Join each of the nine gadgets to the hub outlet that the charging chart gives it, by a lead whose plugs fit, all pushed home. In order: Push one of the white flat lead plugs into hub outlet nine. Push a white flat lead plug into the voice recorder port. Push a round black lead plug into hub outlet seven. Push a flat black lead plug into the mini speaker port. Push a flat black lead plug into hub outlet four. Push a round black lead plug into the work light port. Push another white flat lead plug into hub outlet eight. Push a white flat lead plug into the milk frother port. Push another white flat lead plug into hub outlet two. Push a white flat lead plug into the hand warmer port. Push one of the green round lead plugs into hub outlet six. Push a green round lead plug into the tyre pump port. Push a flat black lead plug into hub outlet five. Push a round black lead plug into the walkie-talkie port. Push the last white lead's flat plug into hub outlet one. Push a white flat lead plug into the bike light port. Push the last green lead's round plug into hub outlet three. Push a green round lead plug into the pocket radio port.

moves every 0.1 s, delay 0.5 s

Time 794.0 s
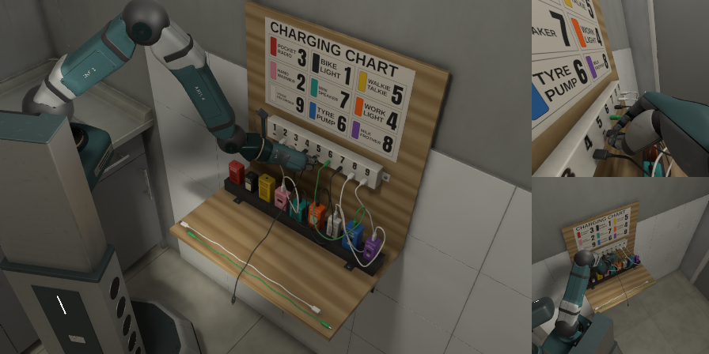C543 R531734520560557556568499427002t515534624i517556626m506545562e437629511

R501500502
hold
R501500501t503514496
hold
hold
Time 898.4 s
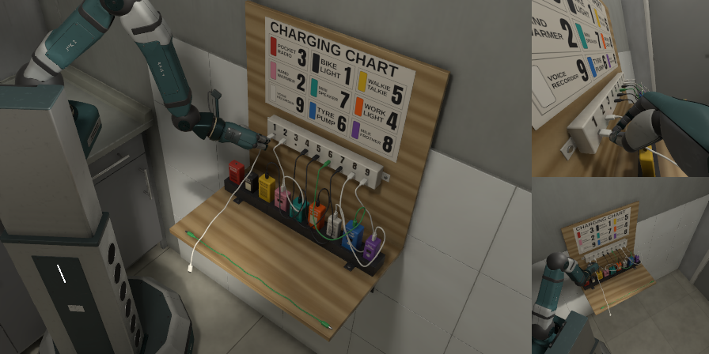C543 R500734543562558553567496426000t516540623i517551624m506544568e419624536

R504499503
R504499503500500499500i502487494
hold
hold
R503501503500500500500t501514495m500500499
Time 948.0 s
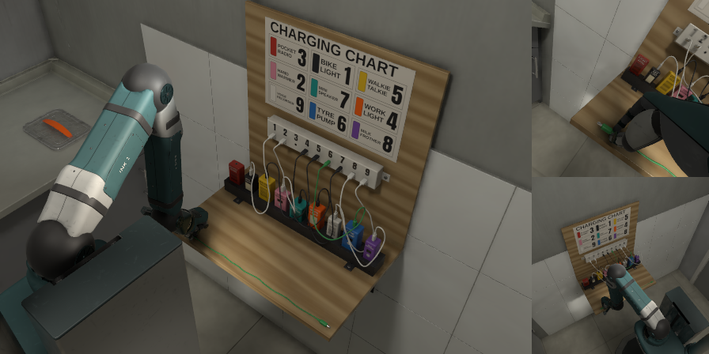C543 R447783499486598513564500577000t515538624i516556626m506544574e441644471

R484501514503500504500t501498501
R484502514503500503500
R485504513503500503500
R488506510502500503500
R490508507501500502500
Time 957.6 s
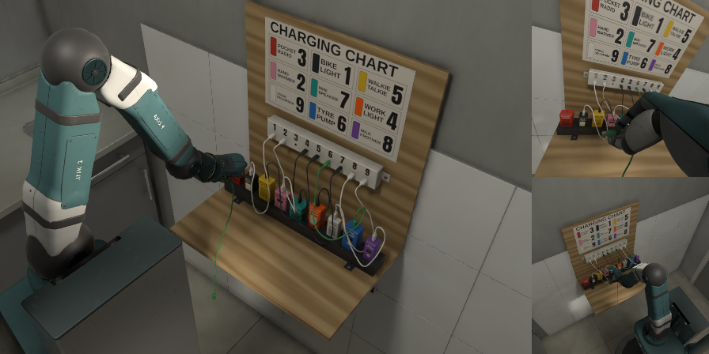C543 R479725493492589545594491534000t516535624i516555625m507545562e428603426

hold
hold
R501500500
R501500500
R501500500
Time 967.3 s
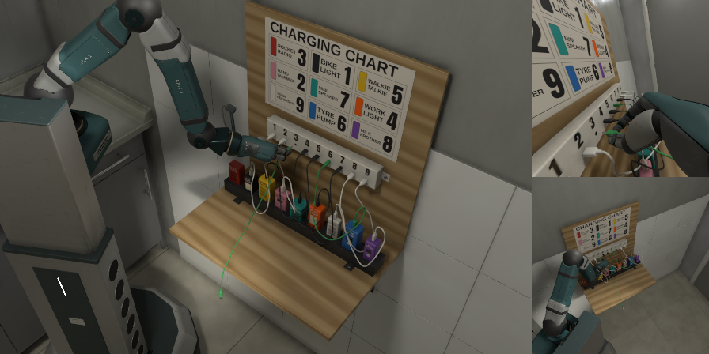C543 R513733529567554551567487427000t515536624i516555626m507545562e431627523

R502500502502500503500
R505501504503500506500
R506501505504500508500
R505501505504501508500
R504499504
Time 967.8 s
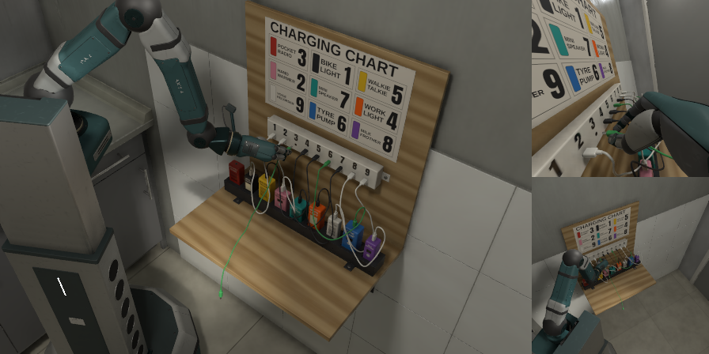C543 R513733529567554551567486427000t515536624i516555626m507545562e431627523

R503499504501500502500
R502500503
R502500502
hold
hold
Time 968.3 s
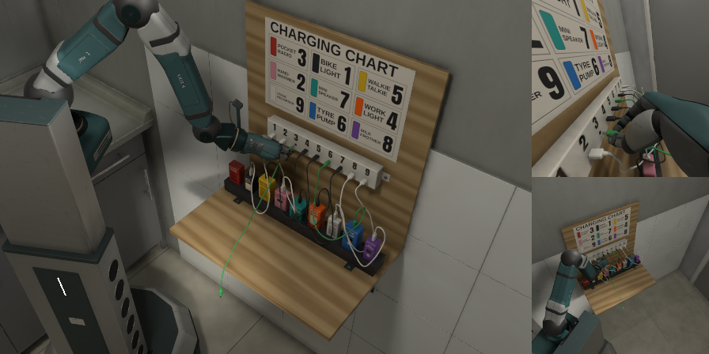C543 R515734531562557554567497426000t515536624i516555626m507545562e429625524

hold
hold
R502500502t503514495i503485494
R502500503500499500500i503484494
R502499503
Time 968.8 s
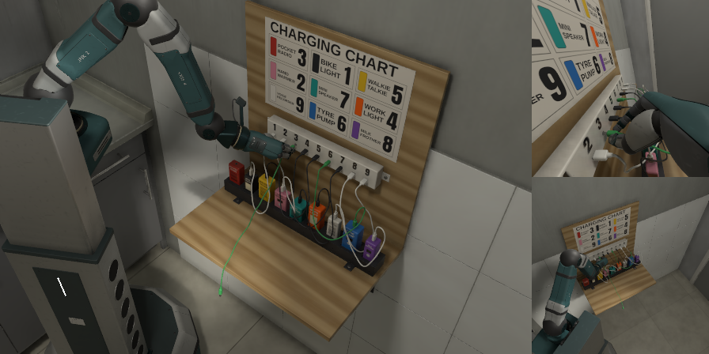C543 R516733532561558554567499426000t515536624i516555626m507545562e429625524

R503499503
hold
R502501503
hold
hold
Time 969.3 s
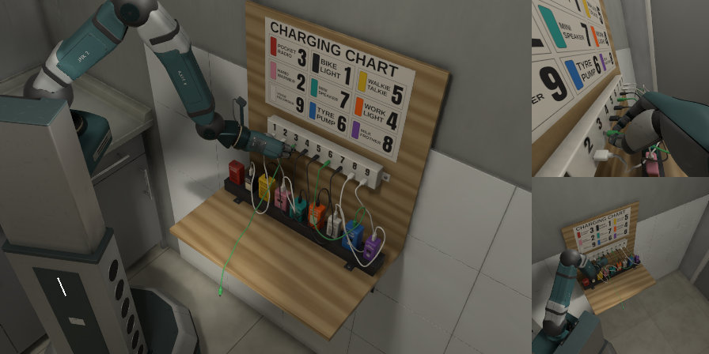C543 R516733532561558555567499426000t515536624i517555626m507545562e429625524

hold
R503501502t504521492i504476489m500500501
R504501503t505526488i505471485
Rt505527488i506470485
R503500504
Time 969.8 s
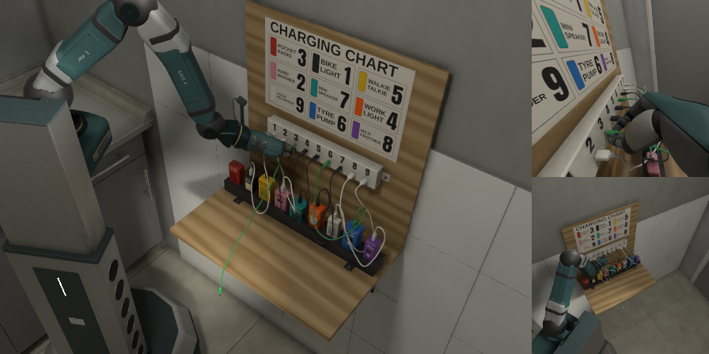C543 R516733533560558555567499426000t515537624i517556626m507545562e429625525

Rt506527488m500500499
hold
hold
R504501504t507532484i508464479
R505501505t507533483i508463478
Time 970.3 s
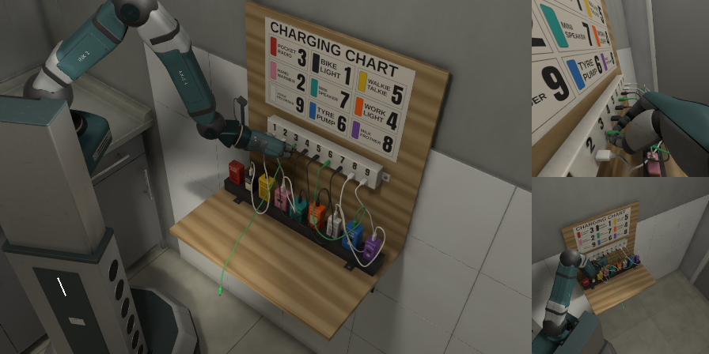C543 R517733533560558555567500426000t514537623i516555626m507545563e429625525

R506500505500499499500
R505500506i508462477
Rt509533483
R504501505
hold
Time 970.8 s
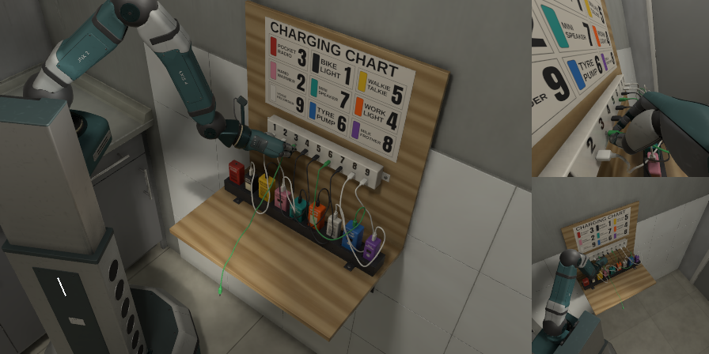C543 R517733533560558555568500426000t514538623i516556626m507545562e429625525

hold
hold
hold
hold
hold
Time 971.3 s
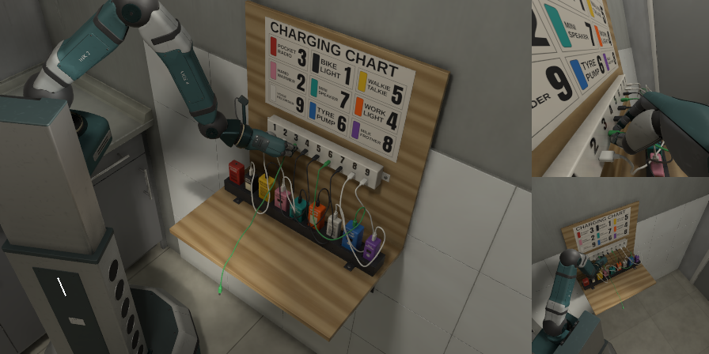C543 R518733534560557555568499427000t513538623i516556626m507545562e430625525

hold
hold
R503501504
R504501504
R505502505
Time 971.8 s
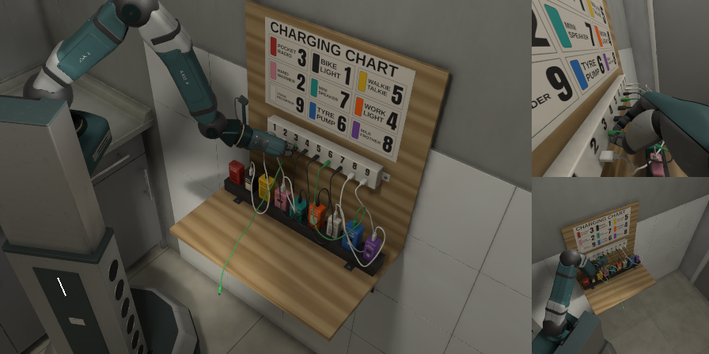C543 R518733534560557555568499427000t514538623i516556626m507545562e430625525

R505502506
Rt510533483i508463478
R506502506500499500500
hold
Rt506533483i508462477
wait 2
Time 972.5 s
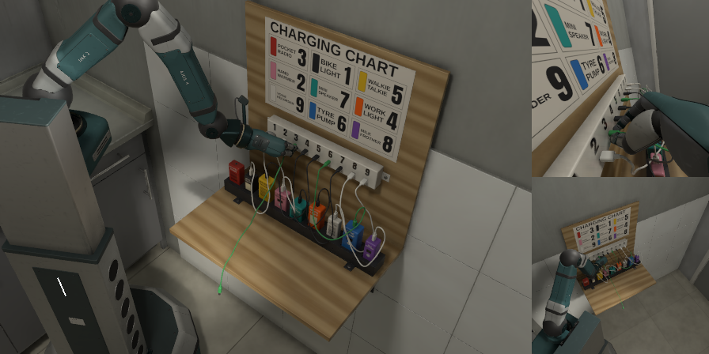C543 R518733534560557556568499427000t513538623i516556626m507545562e430625525

hold
R504502504t506525489i506470485
R503502503500500500500t502509497i502489496
R502501502t500499500i500501500
R501501501t500497500i500503500
R499499499t500495500i499504499
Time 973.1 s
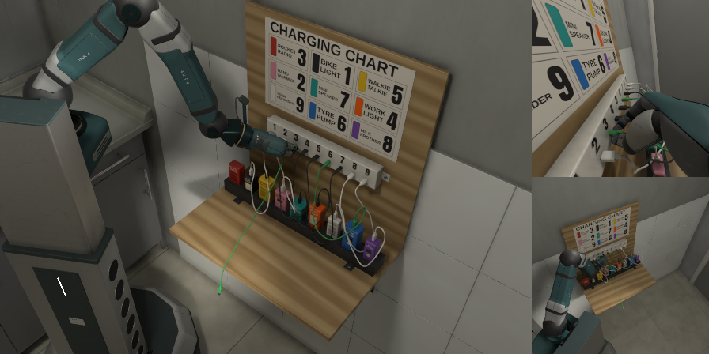C543 R518733535560557556568500427000t512539623i516556626m507545562e430625525

R496497496499500500500t502487501i499511499m500499505
R492493493499501500500t503489501i499511499m500499504
R489491490498501500500t503494501i500506500m500499508
R485489485495501500500m500500505
R481489478492500501500i500498500
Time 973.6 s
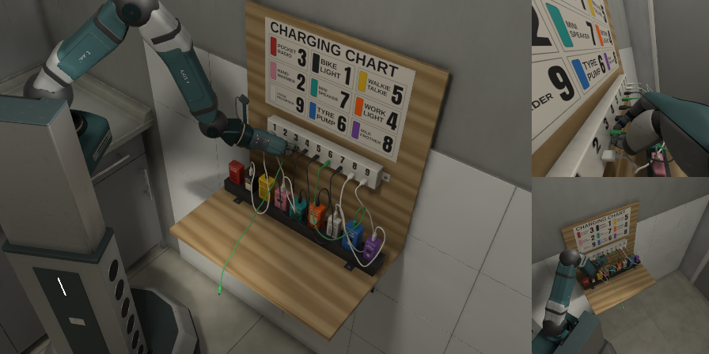C543 R518733535560557556568500427000t512537623i516559626m507545562e430625525

R477491468484498503500m500500502
R474494462478496504500m499500502
R477496465479496504500m499500502
R483498473484497504500m500500502
R491500485491498503500m500500502
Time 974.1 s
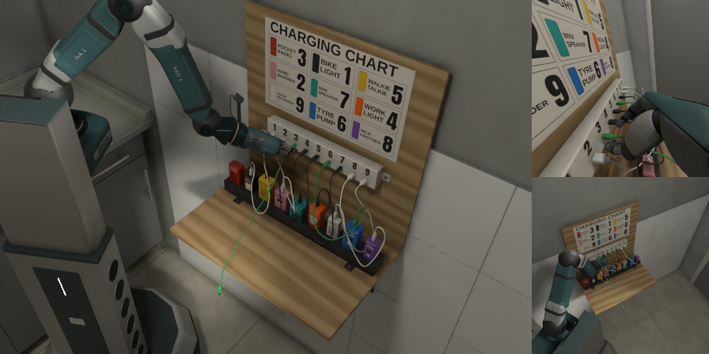C543 R514730530561560553567497426016t515526624i515569626m507544570e426621524

hold
hold
hold
B499500501
B495500505
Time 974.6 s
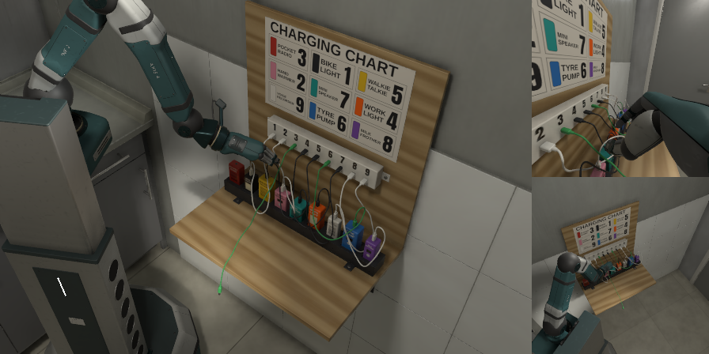C543 R502727513554577533571478433015t515526624i515568625m506544573e416614518

B490500511
B485500517
B480500523
B474499529
B469499535
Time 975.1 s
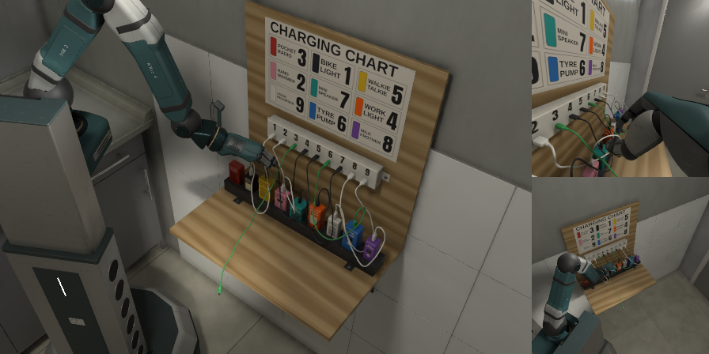C543 R501727512553579532572477435015t515526624i515568625m506544574e416614517

B465499538
R500500500 B460498543
B455498550
B451498554
R500500499 B447497558
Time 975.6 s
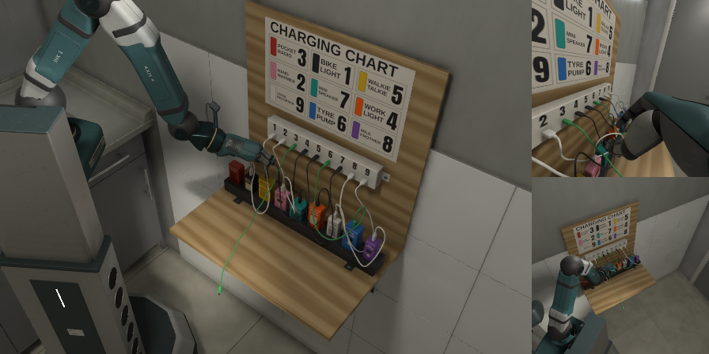C543 R499727513550579536577477441015t515526624i515568625m506544574e414614512

B444497563
B440496566
R500500500 B437496570
B434495573
B432495575
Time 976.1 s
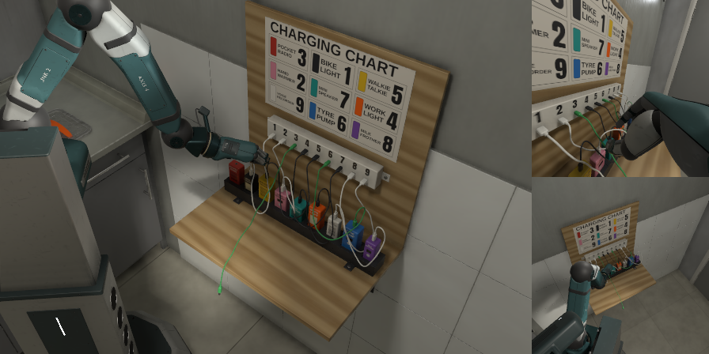C543 R494727513543578544587477456015t515526624i515568625m506544574e411614498

B430495576
B428495578
B426494581
B425494583
B424494583
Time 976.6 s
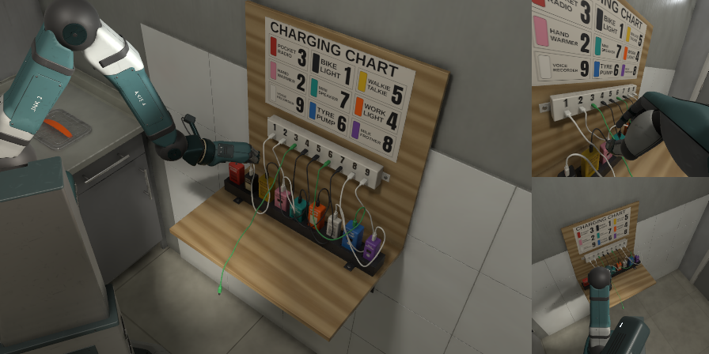C543 R487727514530578554595477480015t515526624i515568625m506544574e411614478

B424494583
R500500501 B425494583
B425494582
B426494581
B427494581
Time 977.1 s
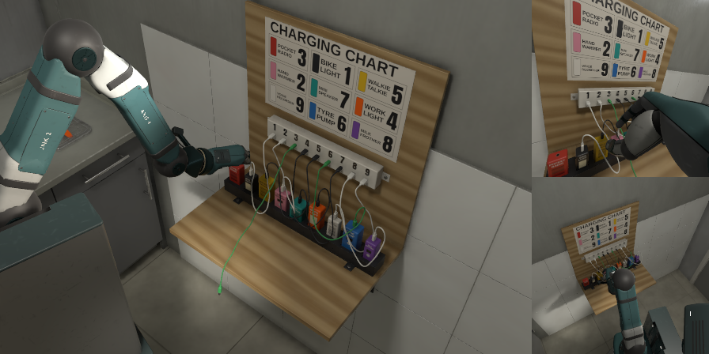C543 R480727511513578561597477509015t515526624i515568625m506544574e418614455

B428494579
B430494576
B432494574
B435495570
B437495566
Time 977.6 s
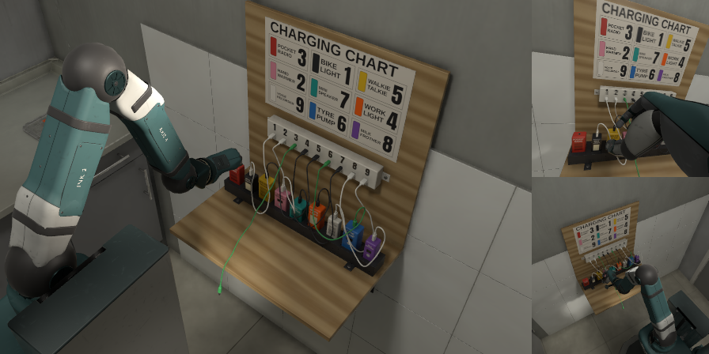C543 R473727507493578562589477539015t515526624i515568625m506544574e432614434

B441495563
B445496559
B449496553
R500501501 B452497549
B456497543
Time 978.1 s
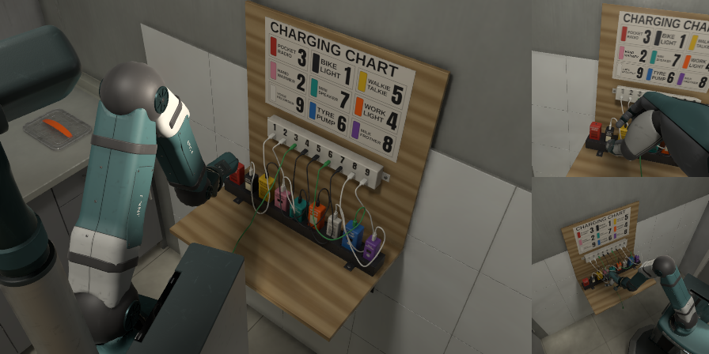C543 R469727501476578557575477562015t515526624i515568625m506544574e450614419

B461498538
B466498532
B471499526
B476499521
B481499516
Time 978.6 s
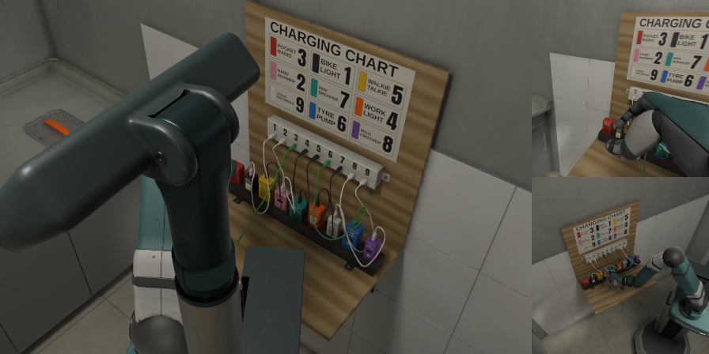C543 R466727496464578551559477577015t515526624i515568625m506544574e466614411

R500500500 B486499512
B491500506
B496500502
hold
hold
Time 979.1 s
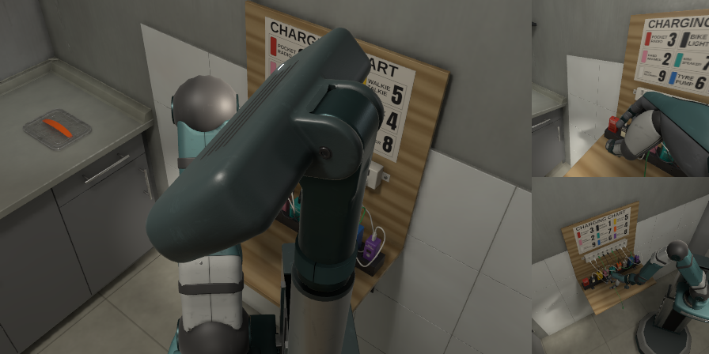C543 R466727493458578546549477584015t515526624i515568625m506544574e477614409

hold
hold
hold
hold
hold
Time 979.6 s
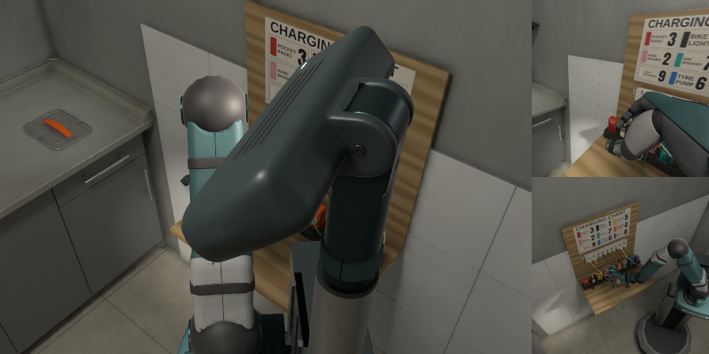C543 R468727493458579545548477585015t515526624i515568625m506544574e481614409

hold
R498508495499496495500
R496519489498492488500
R494530483497487482500
R492538479496483477500
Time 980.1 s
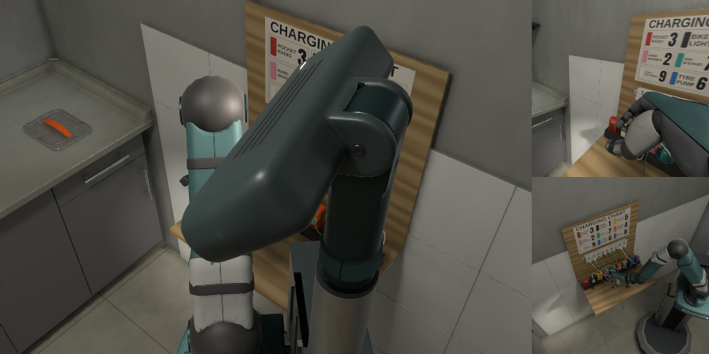C543 R467727493457579545548477585015t515526624i515568625m506544574e480614409

R491542477495481475500
R490542476495480475500
R490542476496479476500
R490543476496478476500
R490544475496476476500
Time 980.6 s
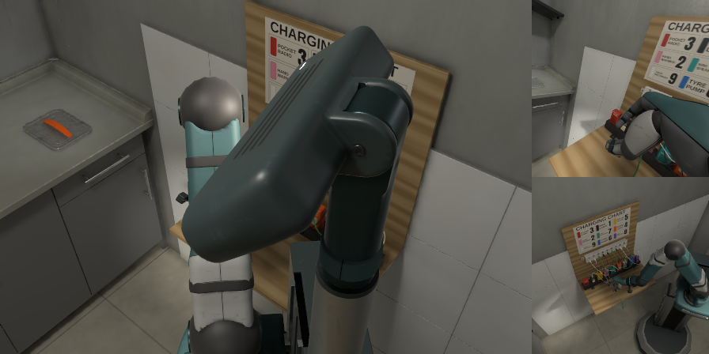C543 R466737487468587537530472591015t515526624i515568625m506544574e479616412

R490543475497475477500
R490543475497475477500
R490542475498475479500
R492535479498479483500
R494525485499485488500
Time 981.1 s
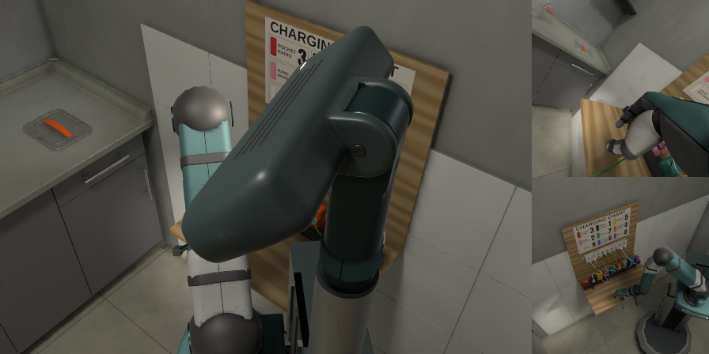C543 R462760474500597523481477595015t515526624i515568625m506544574e474627422

R497513492499492494500
R498504497499497498500
R499500499
R500499500500500500500
R500501500
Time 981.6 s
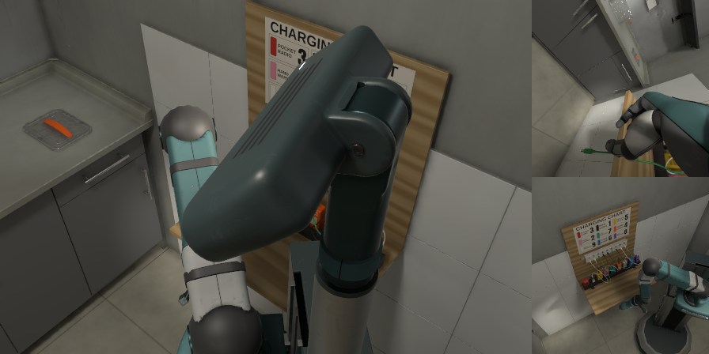C543 R459781462526593525438496578015t515526624i515568625m506544574e466643432

R501506500
R502513500500499499500
R503522500501498498500
R504528500501498497500
R505530500501498497500
R506529501501498497500
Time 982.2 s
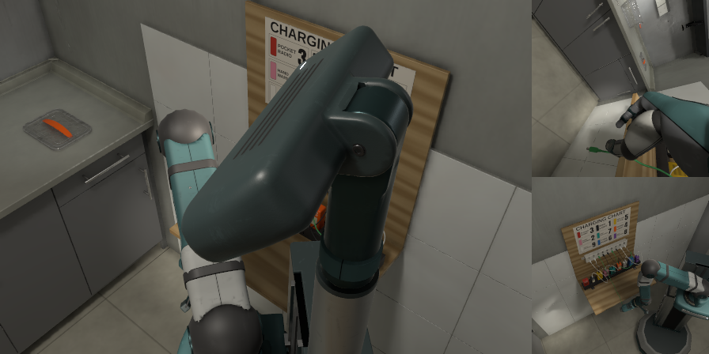C543 R459783461528592526434499575015t515526624i515568625m506544574e464645433

R508523504501498497500
R510515507501499497500
R511508510501500497500
R512504510500500497500
R510501505500500498500
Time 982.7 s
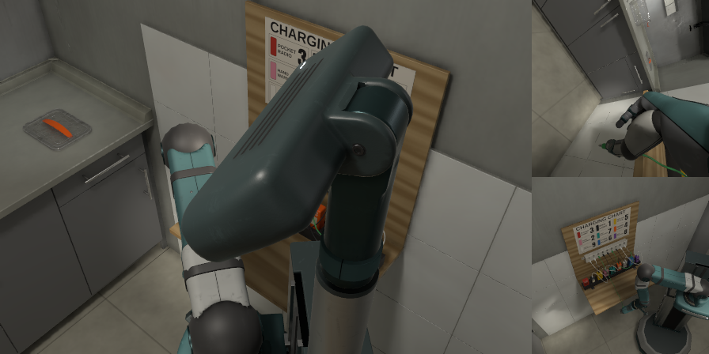C543 R460795461531591528432501573015t515526624i515568625m506544574e464658438

R509500500501501499500
R507500498501500499500
R505500498500500499500
hold
hold
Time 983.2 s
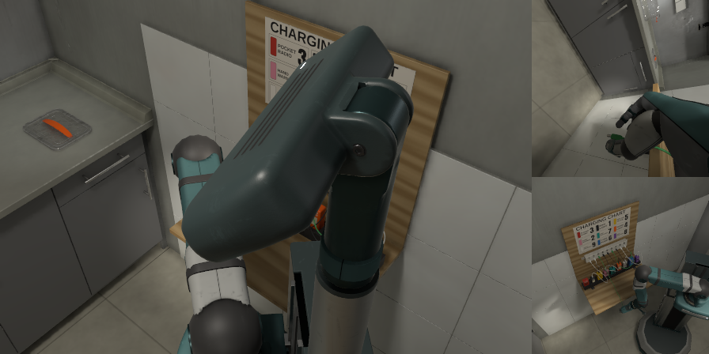C543 R466803465536589529431504572015t515526624i515568625m506544574e467665441

hold
hold
hold
hold
hold
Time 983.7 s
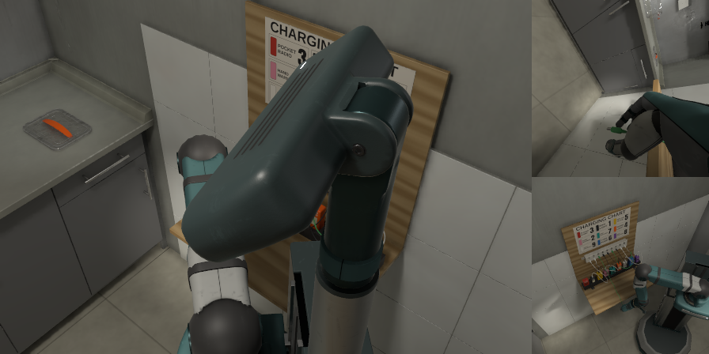C543 R469803464537588530431505573015t515526624i515568625m506544574e470666441

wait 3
R500499502498503502500
R499498504496505504500
R498497506495506505500
R498497506495506504500
R498498504497504503500
R499499501
hold
hold
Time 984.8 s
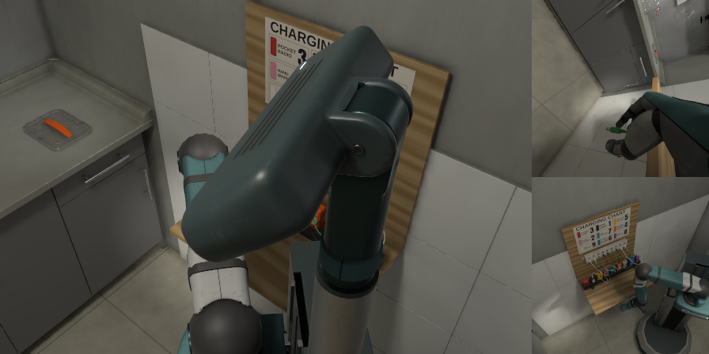C543 R469802465536590526434505575015t515526624i515568625m506544574e470664441

Rt500504500i500495500
hold
Rt500504500i500495500
Rt500504500i500495500
Ri500495500
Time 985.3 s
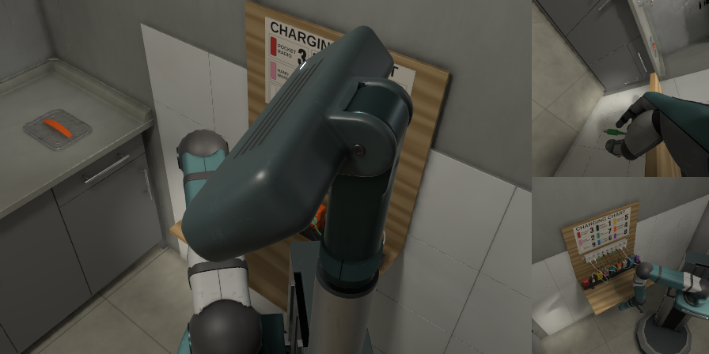C543 R468802466534592519439506579015t515526624i515568625m506544574e470662441

Rt500504500i501494500
Rt500504500i501494500
Rt500499500i500498500
Rt500503499i500496498
Rt501507498i501493497m500500497
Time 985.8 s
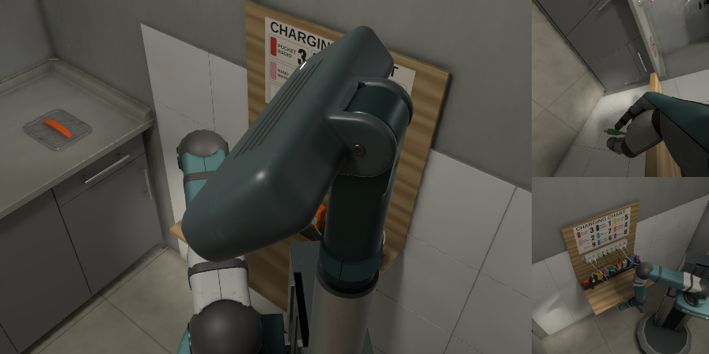C543 R468802466534592519438506579007t515531624i515562626m506544574e470662441

Rt501510497i502491497
Rm500500497
Rt501510497i502491497m500500497
Rm500500497
Rm500500497
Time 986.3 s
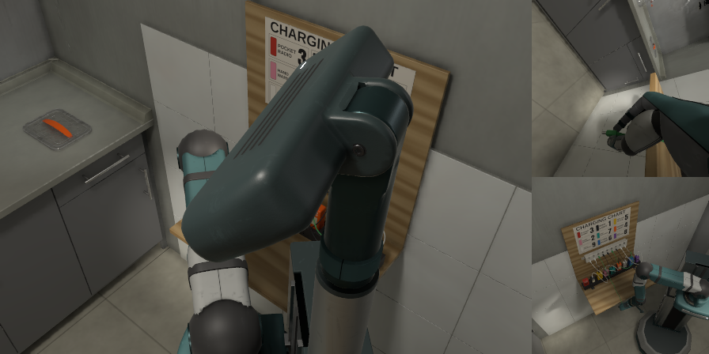C543 R468802466534592519438506579003t515533624i516556626m506544574e470662441

Rm500500497
hold
Rm500500497
hold
Rm500500497
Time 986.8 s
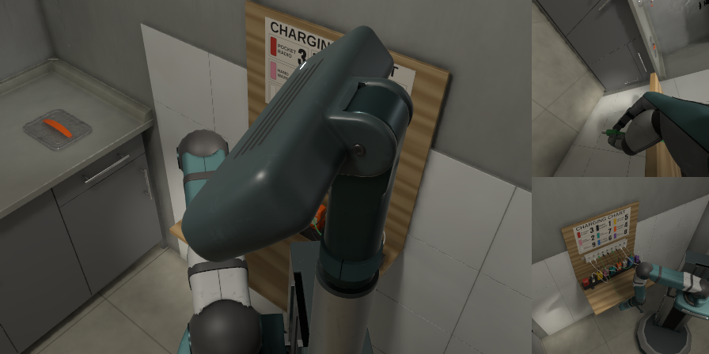C543 R468802466534592519438506579000t516535624i517555625m506544569e470662441

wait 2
Rt501504499i500495498
Rt500499500i500499500m500500501
Rt500498500i500502500
Rt500498500i500502500
hold
Ri500501500
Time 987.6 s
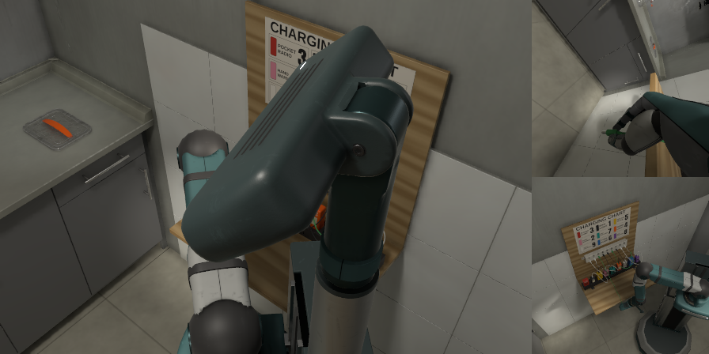C543 R468802466534592519438506579000t516535624i517555625m506544563e470662441

Rt500501500i500503500m500500502
Ri499503500m500499505
Rm500500504
Rm500500502
Rt499499500m500500502
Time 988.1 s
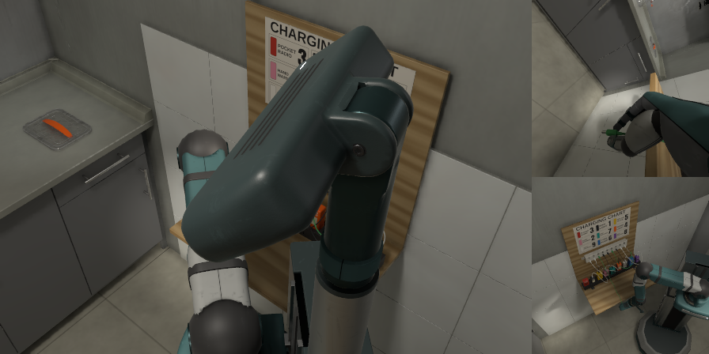C543 R468802466534592519438506579004t516532624i517558625m506544564e470662441

Rm500500502
Rm500500502
Rm500500502
Rm500500502
Rm500500502
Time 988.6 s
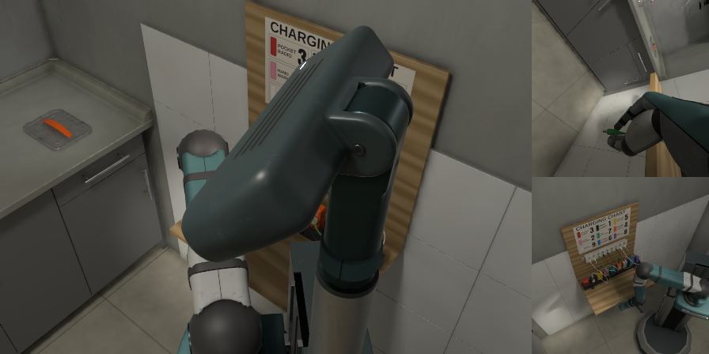C543 R468802466534592519438506579004t516533624i516561625m506544568e470662441

Rm500500502
Rm500500502
hold
hold
R499500499
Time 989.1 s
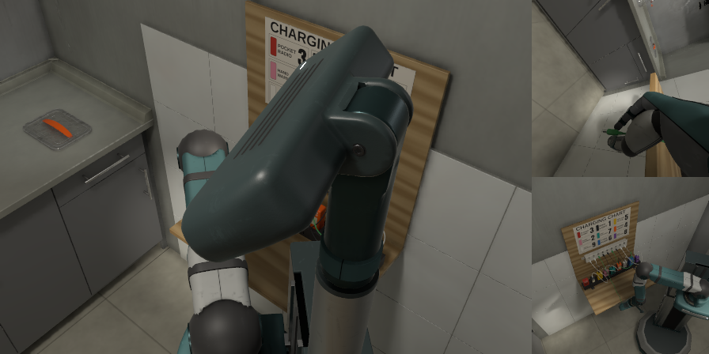C543 R468802466534592519438506579005t515532624i516561626m506543571e470662441

hold
R499500499
hold
hold
hold
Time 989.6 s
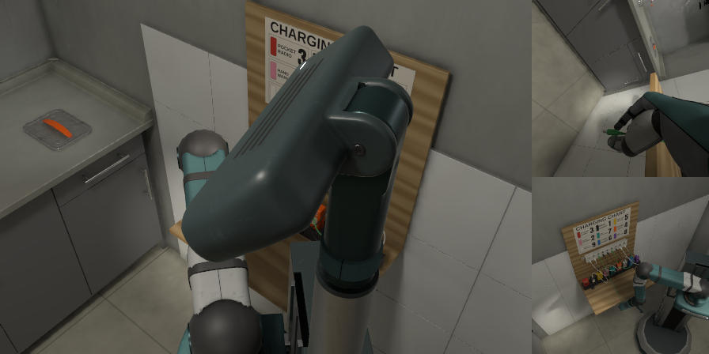C543 R468802466534592519438506579005t515532624i516561626m506543574e470662441

Rt500504500i500495500
hold
Ri500495500
Rt500501500i500497499
Rt501505498i501494497m500500498
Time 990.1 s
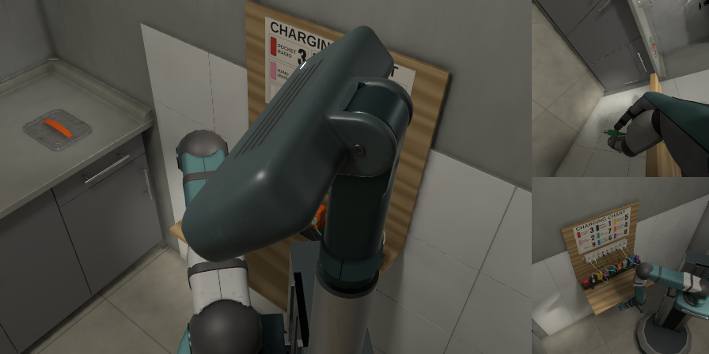C543 R468802466533592520438506579005t515532624i516561626m506543574e470662441

Rt501509497i502490496m500500497
Rm500500497
Rm500500497
Rm500500497
Rm500500497
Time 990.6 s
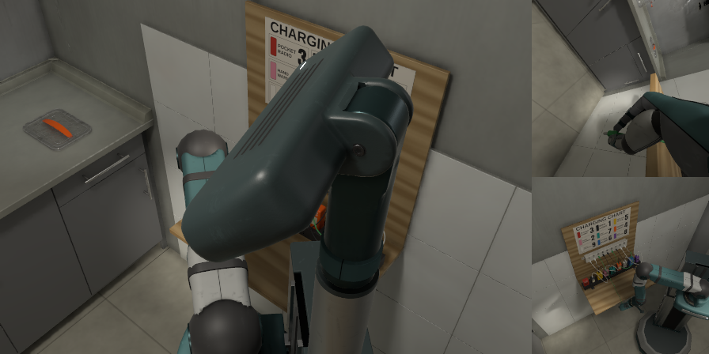C543 R468802466533592520438506579001t515534624i516557626m506543574e470662441

Rm500500497
hold
Rm500500497
hold
Rt501509497m500500497
hold
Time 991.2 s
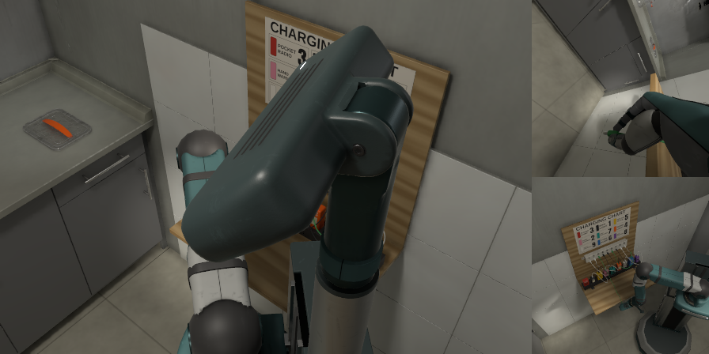C543 R468802466533592520438506579000t515535624i516556625m506544568e470662441

hold
R499495499m500501499
R498490497
R496483495500500501500
R495477495
R496471496499500501500
R497465497
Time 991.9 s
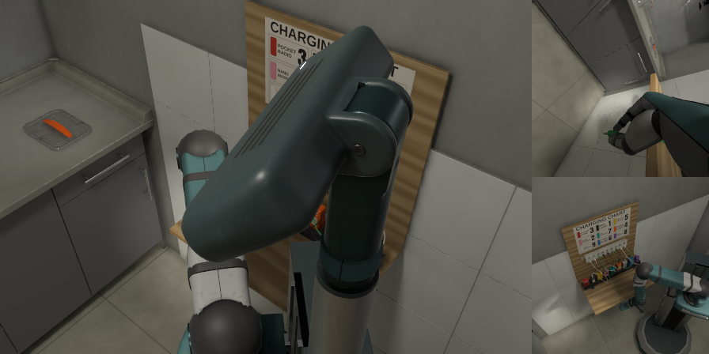C543 R468802466533592520438506579000t516536623i516556625m507544564e470662441

R499459500
R500456505501500500500
R502457519502501500500
R503462534503501500500
R505467544503501499500
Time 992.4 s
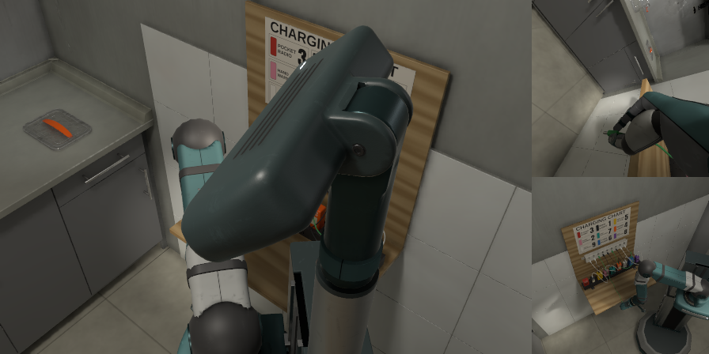C543 R466792464532593519438505578000t516536623i516556625m507545563e469652437

R505470549504501499500
R505470550505502499500
R505470550505501499500
R505471550505501499500
R505471550505501499500
